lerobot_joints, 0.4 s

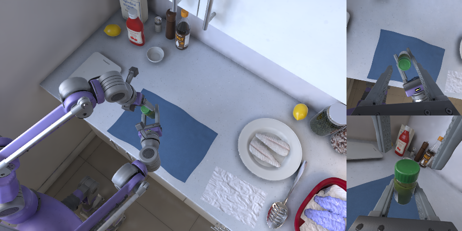R joints 5 -3 104 72 43 78, 529 -72 110, 73 58 -35, 68 -68 29, 42. L joints -28 17 56 -7 62 -127, 491 -70 200, 29 -12 -95, 37 -90 23, 60. Torso joints 193. Camera 225 -373 1108, 31 20 -93, 59 -81 3
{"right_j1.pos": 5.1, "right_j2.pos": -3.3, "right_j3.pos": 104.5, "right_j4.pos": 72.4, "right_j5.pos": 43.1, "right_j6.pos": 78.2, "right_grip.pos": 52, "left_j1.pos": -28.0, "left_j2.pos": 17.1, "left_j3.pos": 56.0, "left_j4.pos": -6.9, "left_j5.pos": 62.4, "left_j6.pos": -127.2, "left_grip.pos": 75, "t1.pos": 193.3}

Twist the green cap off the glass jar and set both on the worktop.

{"right_j1.pos": 5.1, "right_j2.pos": -3.4, "right_j3.pos": 104.4, "right_j4.pos": 72.4, "right_j5.pos": 43.1, "right_j6.pos": 78.2, "right_grip.pos": 40, "left_j1.pos": -27.6, "left_j2.pos": 16.6, "left_j3.pos": 61.4, "left_j4.pos": -6.7, "left_j5.pos": 62.4, "left_j6.pos": -127.6, "left_grip.pos": 75, "t1.pos": 193.3}
